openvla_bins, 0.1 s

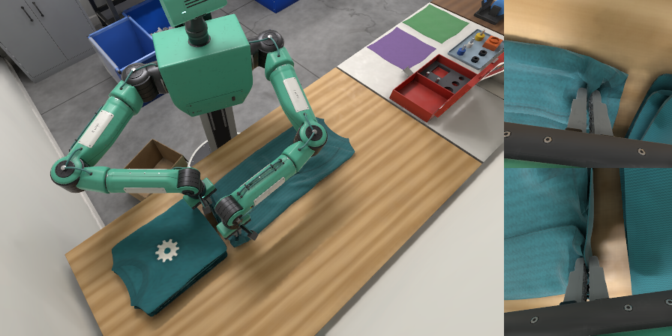R -171 133 1158, 16 43 89, -75 63 -17, 4. L -55 237 1101, 7 51 86, -78 57 -27, 5. Base. Camera 1900, -7 -51 -86

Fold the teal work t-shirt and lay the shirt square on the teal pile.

128 127 127 126 128 128 9 128 126 125 128 128 128 8 128 128 128
